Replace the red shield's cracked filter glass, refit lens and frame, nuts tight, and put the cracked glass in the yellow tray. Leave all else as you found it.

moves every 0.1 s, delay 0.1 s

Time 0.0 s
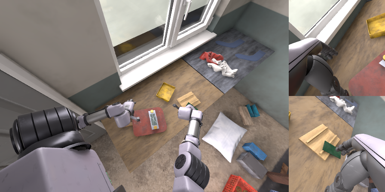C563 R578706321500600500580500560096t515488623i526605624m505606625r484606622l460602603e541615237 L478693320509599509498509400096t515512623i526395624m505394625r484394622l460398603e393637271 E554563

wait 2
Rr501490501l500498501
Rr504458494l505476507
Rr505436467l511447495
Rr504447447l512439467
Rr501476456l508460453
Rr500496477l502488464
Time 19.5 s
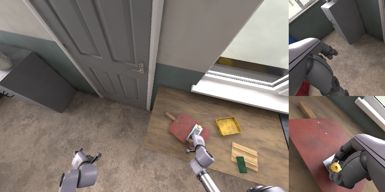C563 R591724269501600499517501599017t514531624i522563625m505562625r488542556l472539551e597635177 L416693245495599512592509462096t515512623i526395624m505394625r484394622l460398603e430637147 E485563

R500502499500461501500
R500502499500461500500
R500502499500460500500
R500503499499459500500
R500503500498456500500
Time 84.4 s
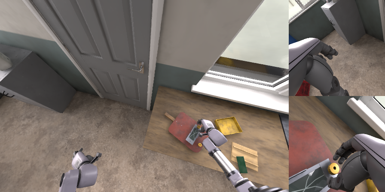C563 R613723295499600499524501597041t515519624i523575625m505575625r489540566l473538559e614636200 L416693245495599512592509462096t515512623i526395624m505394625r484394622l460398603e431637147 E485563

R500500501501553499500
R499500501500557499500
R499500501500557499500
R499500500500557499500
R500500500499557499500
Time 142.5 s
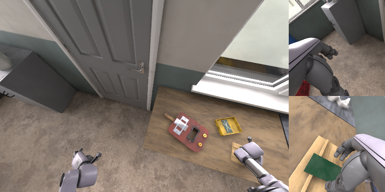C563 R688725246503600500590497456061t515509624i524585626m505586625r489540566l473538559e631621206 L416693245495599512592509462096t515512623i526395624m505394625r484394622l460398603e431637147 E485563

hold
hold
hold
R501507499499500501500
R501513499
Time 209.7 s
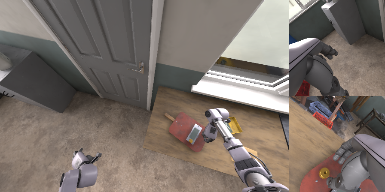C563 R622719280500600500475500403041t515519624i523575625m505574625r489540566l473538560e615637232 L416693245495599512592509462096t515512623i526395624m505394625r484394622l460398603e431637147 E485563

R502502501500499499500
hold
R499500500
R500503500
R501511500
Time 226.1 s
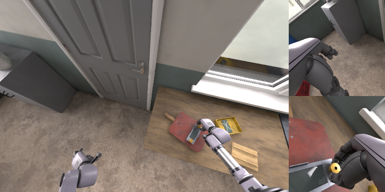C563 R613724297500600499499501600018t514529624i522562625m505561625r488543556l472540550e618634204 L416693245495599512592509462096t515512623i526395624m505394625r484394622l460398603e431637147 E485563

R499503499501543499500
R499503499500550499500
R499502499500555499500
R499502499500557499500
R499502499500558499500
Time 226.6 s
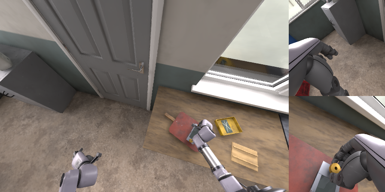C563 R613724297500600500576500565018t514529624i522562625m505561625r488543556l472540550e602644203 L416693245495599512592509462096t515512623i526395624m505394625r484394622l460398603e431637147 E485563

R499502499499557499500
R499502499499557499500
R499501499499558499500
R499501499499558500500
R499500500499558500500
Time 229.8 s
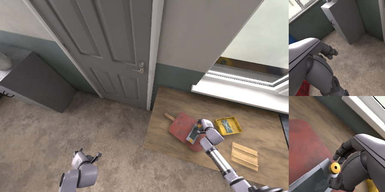C563 R613724297501600499520501598041t515519624i523575625m505575625r489540566l473538560e611638201 L416693245495599512592509462096t515512623i526395624m505394625r484394622l460398603e430637147 E485563

R501499501500461501500
R502499501500464501500
R501499501500465501500
R500499500499465501500
R500499501499465501500
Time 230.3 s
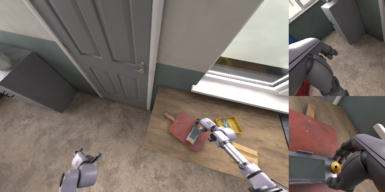C563 R613724296501600500453501588041t515519624i523575625m505575625r489540566l473538560e625629209 L416693245495599512592509462096t515512623i526395624m505394625r484394622l460398603e430637147 E485563

R500499501499462501500
R499498501499455501500
R499498501499449501500
R499498502499445501500
R499499501499443501500
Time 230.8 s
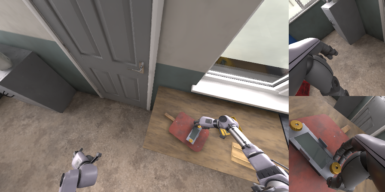C563 R613724296502600500404502528041t515519624i523575625m505575625r489540566l473538560e627627226 L416693245495599512592509462096t515512623i526395624m505394625r484394622l460398603e431637147 E485563

R499499501499443501500
R500500500498443500500
R499499500498442500500
R499499500498442499500
R499499500498442499500
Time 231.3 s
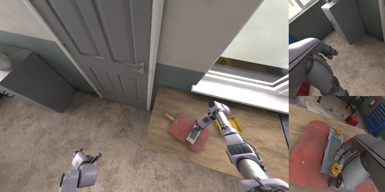C563 R613723296500600501428500431041t515519624i523575625m505575625r489540566l473538560e610636247 L416693245495599512592509462096t515512623i526395624m505394625r484394622l460398603e431637147 E485563

R499499500498449499500
R499499501499469499500
R500500500499489499500
hold
hold
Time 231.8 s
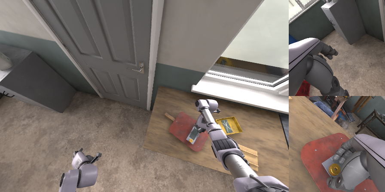C563 R613723297500600500478500402041t515519624i523575625m505575625r489540566l473538560e596641253 L416693245495599512592509462096t515512623i526395624m505394625r484394622l460398603e431637147 E485563

R499500501t500501500i500499500m500498500
R500499501501499500500t500505500i500496500m500495500
R500499501501498500500t500508500i499492500m500492500
Rt500511500i499490500m500490500
R499500501500499500500t500510500i499489500m500489500
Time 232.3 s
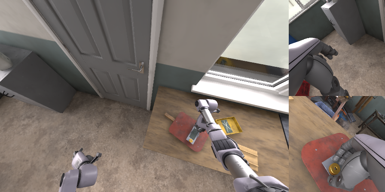C563 R613723297500600500480500402030t515525624i523570625m505569625r489540566l473538560e596641253 L416693245495599512592509462096t515512623i526395624m505394625r484394622l460398603e431637147 E485563

R500500501500499500500t500509500i499491500m500495500
R500500500500498500500t500499500i500501500m500499500
R500500500500502500500t501507498i500497499m500497498r500500499l500500499
R500501500500522500500t502515495i499493497m500493496r500500497l500500497
R501502500500544500500t502521493i499490497m500491496
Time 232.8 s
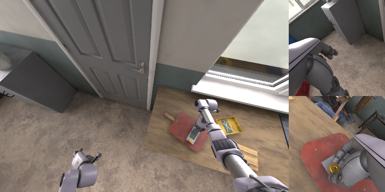C563 R613723297500600500477500403020t515529624i522565625m505563625r489540566l473538559e596641253 L416693245495599512592509462096t515512623i526395624m505394625r484394622l460398603e431637147 E485563

R501502500500555500500i499490497r500500497
R501502499500558500500t503520494i499488497m500491497r500500497l500500498
R500502499501558501500l500500498
R500502499501558501500r500500497l500500498
R500502499501558501500i499488496r500501497l500500498
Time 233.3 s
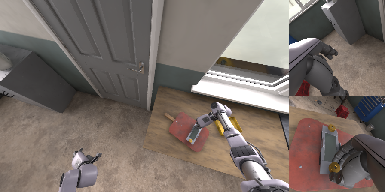C563 R613724297501600500406501466017t514531624i522564625m505561624r489540561l473538555e612635245 L416693245495599512592509462096t515512623i526395624m505394625r484394622l460398603e430637147 E485563

R500502499501557501500
R500502499501557501500r500501497l500501498
R500503499501555500500
R499502498502549500500
R499502498502542500500t503520493m500494498r500501499l500501498
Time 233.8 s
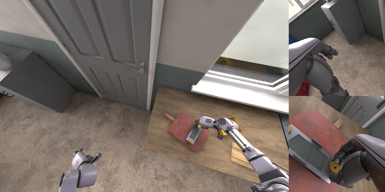C563 R613724297502600498421502561017t514530624i522564625m505560624r488542557l473539553e628627223 L416693245495599512592509462096t515512623i526395624m505394625r484394622l460398603e430637147 E485563

R499502499502537501500
R499502499501535501500
R499502499501535500500
R498501500501535499500
R498501500501535499500
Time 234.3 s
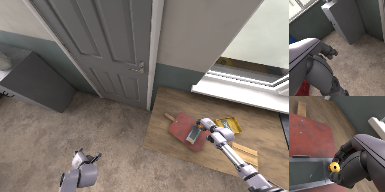C563 R613724297500600499476501597017t514530624i522564625m505560624r488543556l472539551e623631207 L416693245495599512592509462096t515512623i526395624m505394625r484394622l460398603e430637147 E485563

R498502500501537500500
R498502500501539500500
R498502501501543499500
R498502501501550499500
R498502501501556499500t505521493l500501500
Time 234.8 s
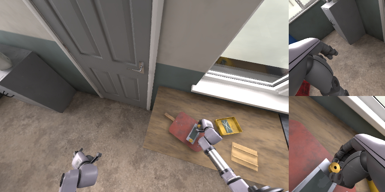C563 R613724297500600499547501589017t513530624i522564625m505560624r488543556l472539551e609639201 L416693244495599512592509462096t515512623i526395624m505394625r484394622l460398603e431637147 E485563

R499502501501558500500
R499502501500558500500
R499501501499557499500
R499501501499557499500
R500501501500558500500
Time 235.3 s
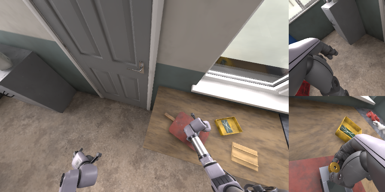C563 R613724297500600500600500505017t514530624i522564625m505560624r488543556l472540551e591650215 L416693245495599512592509462096t515512623i526395624m505394625r484394622l460398603e431637147 E485563

R500500501500558500500
R501499501499558500500
R501499501498546500500
R501499500498522500500t505521493m500495499
hold
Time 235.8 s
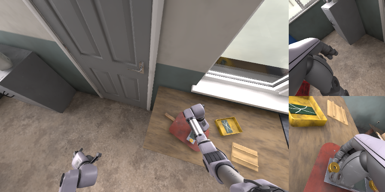C563 R613724297500600500565500424017t515530624i522564625m505560624r488543556l472540551e586649239 L416693245495599512592509462096t515512623i526395624m505394625r484394622l460398603e431637147 E485563

hold
R500499500500500500500
hold
R500500500
Rt501511497i499494498m500498499
R500499500500501500500t499500500i500499500m500499500
Rt500499500i500501500m500501500
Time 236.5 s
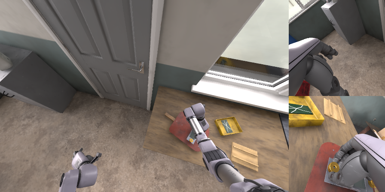C563 R613724297500600500563500423017t516530624i522565625m505560625r488543556l472540551e586649241 L416693245495599512592509462096t515512623i526395624m505394625r484394622l460398603e431637147 E485563

Rt500499500
Ri500501500m500501500
Rt500499500i500501500m500502500
R500500500500488500500t500495500i500505500m500506500
R501500500500466500500t500491500i501508500m500513500r500498505l500499504
R500500499500450500500i501509500m500514499r500499505l501497505
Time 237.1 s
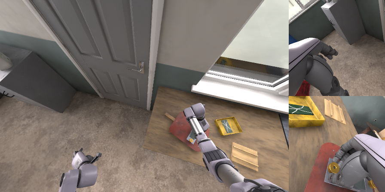C563 R613723297500600500568500426024t516527624i522568625m505564626r488543556l472540551e586649239 L416693245495599512592509462096t515512623i526395624m505394625r484394622l460398603e431637147 E485563

R500500499500444500500i500505500m500508500r500500506l501498506
R500500500500443499500i500501500r500499505l500499504
R500500500501443499500r500499505l500500503
R500500499501442500500m500499500l500500502
R500500499501443500500
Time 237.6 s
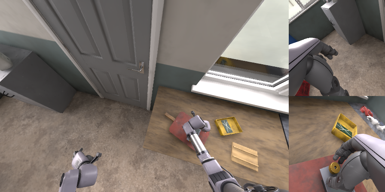C563 R613723297501600499599499515041t516519624i523575625m505575625r489540564l473538558e590650216 L416693245495599512592509462096t515512623i526395624m505394625r484394622l460398603e430637147 E485563

R500500500501443501500
R500500500500443501500
R500499500501447501500
R500498500501453501500
R500499500501456501500
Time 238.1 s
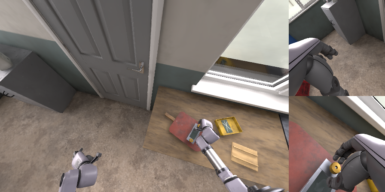C563 R613724297501600499540500592041t516519624i523575625m505575625r489541566l473538559e608640201 L416693245495599512592509462096t515512623i526395624m505394625r484394622l460398603e430637147 E485563

R501499500500460501500
R502499501500464501500
R501500501500464500500
R501500501500465500500
R500499500499466501500
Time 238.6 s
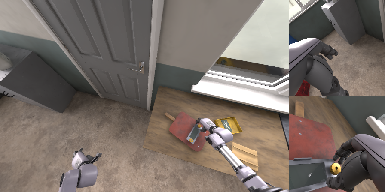C563 R613724297501600500469500595041t516519624i523575625m505575625r489541566l473538559e622631207 L416693245495599512592509462096t515512623i526395624m505394625r484394622l460398603e430637147 E485563

R500499500499465501500
R500499501499461501500
R499499501499455501500
R499498502499448501500
R499498502499445501500
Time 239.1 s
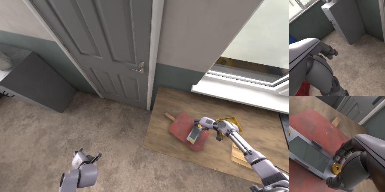C563 R613724297502600500415501553041t516519624i523575625m505575625r489541566l473538559e628626222 L416693245495599512592509462096t515512623i526395624m505394625r484394622l460398603e431637147 E485563

R499499501499444501500
R499499500498443500500
R499499500498443500500
R499499500498443499500
R499499500498443499500
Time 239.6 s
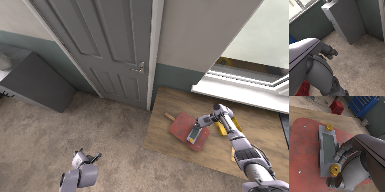C563 R613723297500600502411501455041t516519624i523575625m505575625r489541566l473538559e613635244 L416693245495599512592509462096t515512623i526395624m505394625r484394622l460398603e431637147 E485563

R499499500498443499500
R499499501498450499500
R499499501499470499500
hold
R501500500
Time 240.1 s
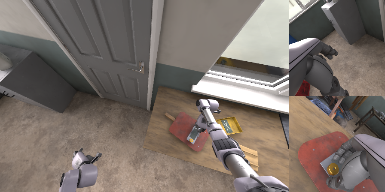C563 R613723297499600501477500403041t516519624i523575625m505575625r489541566l473538559e597641253 L416693245495599512592509462096t515512623i526395624m505394625r484394622l460398603e431637147 E485563

hold
Rt499502500i500497500m500498500
R500500500499499499500t499506500i499494500m500494500
R501500501t500509500i499491500m500491500
R501500501500499500500t500511500i499489500m500489500
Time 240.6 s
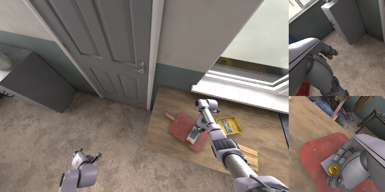C563 R613723297500600500478500402037t515521624i523572625m505573625r489541566l473538559e596641253 L416693245495599512592509462096t515512623i526395624m505394625r484394622l460398603e431637147 E485563

R502500500500499500500t500511500i499489500m500489500
R502500500500498500500t500506500i499494500m500495500
Rt501501499i500497499m500499499
R500501500500499500500t502509497i499493498m500496498r500500499l500500499
R500501500500505500500t502517494i499489496m500492496r500500497l500500497
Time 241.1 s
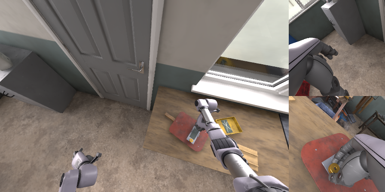C563 R613723297500600500480500402020t514528625i522564627m505563626r489541566l473538559e595641254 L416693245495599512592509462096t515512623i526395624m505394625r484394622l460398603e431637147 E485563

R500501500500526500500t503522493i499487496m500490496
R501502500500547500500m500491496r500500497
R501503500500556500500t503522493i499487496r500500497l500500498
R501503500501557500500l500500498
R501503500501558500500t503521493r500500497l500500498
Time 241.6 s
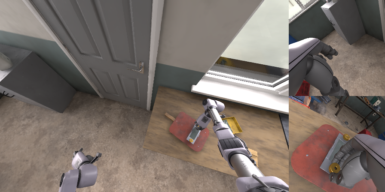C563 R613724297501600499432500427018t514530624i522563626m505561625r489541562l473538556e604637253 L416693245495599512592509462096t515512623i526395624m505394625r484394622l460398603e430637147 E485563

R501503499501557500500r500501497l500501498
R501503499501559501500
R500503499502557501500i499486495r500501497l500501498
R500503499502557500500
R500503499501554500500
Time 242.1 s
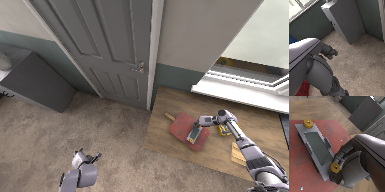C563 R613724298501600499403501523017t514530624i522563626m505561624r488542558l473539553e624630231 L416693245495599512592509462096t515512623i526395624m505394625r484394622l460398603e430637147 E485563

R500503499501547500500r500501499l500501499
R500503499501540500500
R500503499502536500500
R500503499502536499500
R499502499501535499500
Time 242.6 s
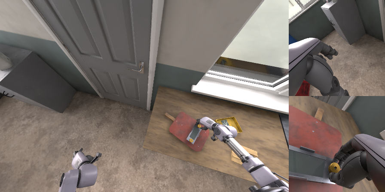C563 R614724298500600498450502587017t514530624i522563625m505561624r488543556l472540551e626628212 L416693245495599512592509462096t515512623i526395624m505394625r484394622l460398603e430637147 E485563

R499502499501535500500
R499502499501536500500
R499502499501538499500
R498503499501540499500
R498503500501545499500
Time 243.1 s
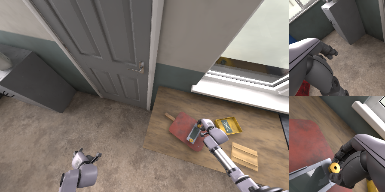C563 R614724297500600499514501599017t513530624i522563625m505561624r488543556l472540551e614636203 L416693245495599512592509462096t515512623i526395624m505394625r484394622l460398603e431637147 E485563

R499502500500553499500t506521493m500493497
R499502500500556499500
R499502500500558499500
R499502500500558499500
R499502501500558499500
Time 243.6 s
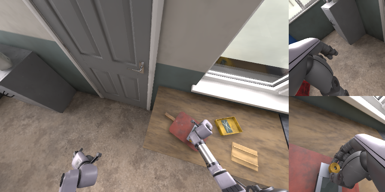C563 R614724297500600500588501548017t514529624i522563625m505560624r488543556l472540551e596647208 L416693244495599512592509462096t515512623i526395624m505394625r484394622l460398603e431637147 E485563

R499502501500556499500
R499501501499558499500
R499500501499557500500
R500500501499556500500
R500499501499539499500
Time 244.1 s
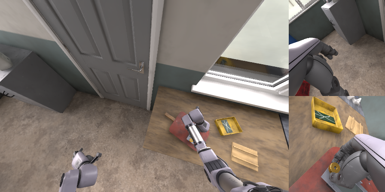C563 R613724297500600501586500449017t514529624i522563625m505560624r488543556l472540551e586650232 L416693245495599512592509462096t515512623i526395624m505394625r484394622l460398603e431637147 E485563

R500499501499517499500
R500500499499504500500t505520494i499487496m500494498
Rt504516496i499489497m500497500
hold
Rt502510497i499493498m500498499
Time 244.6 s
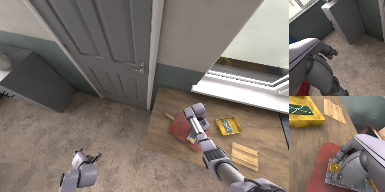C563 R613724297501600500563499422018t515529624i522563626m505560625r488543556l472540551e586649241 L416693245495599512592509462096t515512623i526395624m505394625r484394622l460398603e431637147 E485563

Rt500503499i500498499m500499499
R500500499500501500500t500500499i500500499m500500499
Rt500499500i500501500
R500500500500500500500i500501500m500501500
Ri500501500m500502500
R500499500500494500500t500497500i500504500m500505500
R500500500500473500500t500493500i501507500m500509500r500499504l500499503
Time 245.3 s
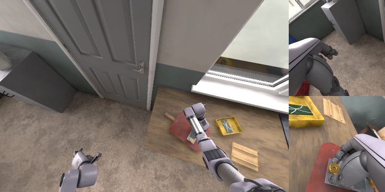C563 R613724297501600500563499422022t515526624i522565626m505562625r488543556l472540551e586649241 L416693245495599512592509462096t515512623i526395624m505394625r484394622l460398603e431637147 E485563

R500501500500454500500t500491500i501509500m500511501r500498506l500499504
R499501498499445500500t500494500r500498508l500499504
R500500499500443500500t500498500l500499505
R501499500500443500500m500502500r500499504
R501499500500443500500l500499503
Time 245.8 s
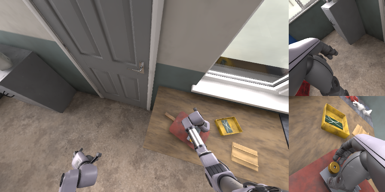C563 R613724297500600499599500487041t515518624i523575625m505574625r489540564l473539556e588651223 L416693245495599512592509462096t515512623i526395624m505394625r484394622l460398603e431637147 E485563

R500500500501443500500
R500500499501443501500r500500501
R500499499501443501500l500500501
R500499500501445501500
R500500500501449501500
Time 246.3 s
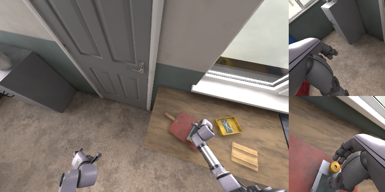C563 R613724297501600499563501578041t515519624i523575625m505575625r489540566l473538559e603643204 L416693245495599512592509462096t515512623i526395624m505394625r484394622l460398603e430637147 E485563

R500499500501455501500
R500499501500459501500
R501499501500461501500
R502499501500463501500
R501499500500465500500
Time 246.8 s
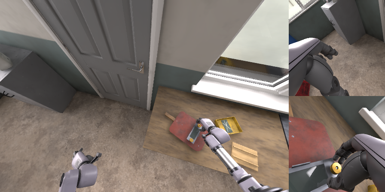C563 R613724297501600499485501599041t515519624i523575625m505575625r489540566l473538560e619633205 L416693245495599512592509462096t515512623i526395624m505394625r484394622l460398603e430637147 E485563

R500499500500465500500
R500499501499465501500
R500499501499463501500
R499499501499456501500
R499498501499449501500
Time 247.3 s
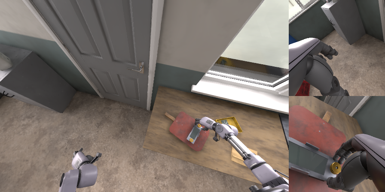C563 R614724297502600500428502570041t515519624i523575625m505575625r489540566l473538560e629626218 L416693245495599512592509462096t515512623i526395624m505394625r484394622l460398603e431637147 E485563

R500498501499446501500
R500499501498444501500
R499500500498444501500
R498499501498444500500
R499499500498443500500
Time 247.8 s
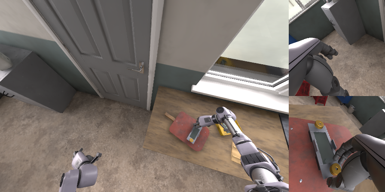C563 R614724297501600501402501480041t515519624i523575625m505575625r489540566l473538560e618633240 L416693245495599512592509462096t515512623i526395624m505394625r484394622l460398603e431637147 E485563

R499499500498443499500
R499500500498444499500
R499500500498448499500
R499499501499469499500
R500499500499488499500
